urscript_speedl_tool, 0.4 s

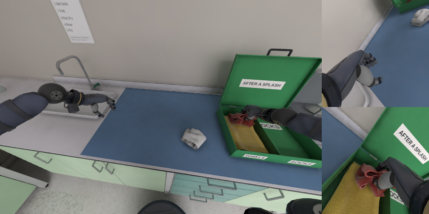R 496 488 429, 3 98 21, 14 -21 97, 7, tips 13 40 122, 21 61 125, 4 63 125, -12 58 122, -27 59 109. L -278 402 393, 10 99 10, -68 14 -72, 45, tips 15 -17 124, 21 -77 125, 4 -77 126, -13 -78 122, -28 -80 109. Base. Head -6 43. Camera 1476, 0 68 73, 100 0 0

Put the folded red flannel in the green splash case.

speedl(in_tool([0.000, -0.114, 0.027, -0.06, 0.00, 0.00]), a=5) # right
rq_move(255) # right
set_thumb([0.000, 0.000, 0.000]) # right
set_index([0.000, 0.000, 0.000]) # right
set_middle([0.000, 0.000, 0.000]) # right
set_ring([0.000, 0.000, 0.000]) # right
set_little([0.000, 0.000, 0.000]) # right
speedl(in_tool([0.000, 0.000, 0.000, 0.00, 0.00, 0.00]), a=5) # left
rq_move(134) # left
set_thumb([0.000, 0.000, 0.000]) # left
set_index([0.000, 0.000, 0.000]) # left
set_middle([0.000, 0.000, 0.000]) # left
set_ring([0.000, 0.000, 0.000]) # left
set_little([0.000, 0.000, 0.000]) # left
set_base([0.000, 0.000, 0.000])
set_head([0.00, 0.00])
